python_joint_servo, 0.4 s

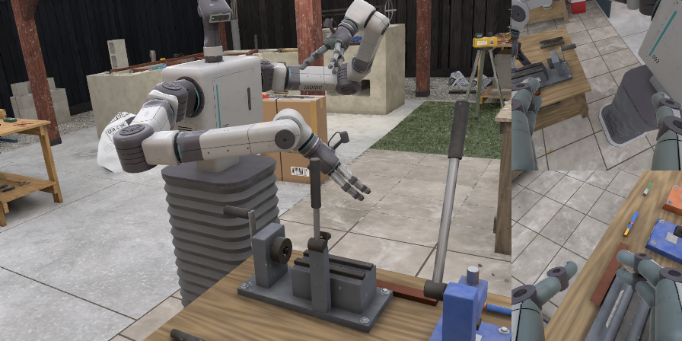R joints 71 65 -67 93 -96 49 -97, 652 -281 263, 61 34 -71, 52 -85 4, 46, tips 0 -32 146, 12 31 147, -12 31 147. L joints 78 40 -46 100 -54 92 -136, 380 57 514, -31 -72 -62, -92 40 -1, 126, tips 0 75 145, 12 -74 147, -12 -74 147. Torso joints 347. Camera 1112 -1353 704, -55 77 -31, 83 56 -9
right.servo_j([1.246, 1.138, -1.176, 1.628, -1.668, 0.859, -1.695])
right.gripper.move(0.046)
right.move_thumb(0.000, -0.032, 0.146)
right.move_index(0.012, 0.031, 0.147)
right.move_middle(-0.012, 0.031, 0.147)
left.servo_j([1.365, 0.702, -0.802, 1.741, -0.935, 1.613, -2.366])
left.gripper.move(0.126)
left.move_thumb(0.000, 0.075, 0.145)
left.move_index(0.012, -0.074, 0.147)
left.move_middle(-0.012, -0.074, 0.147)
torso.move(0.347)

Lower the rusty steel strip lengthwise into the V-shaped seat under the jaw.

right.servo_j([1.219, 0.897, -1.227, 1.374, -1.745, 0.810, -1.738])
left.servo_j([1.365, 0.703, -0.801, 1.744, -0.934, 1.612, -2.365])
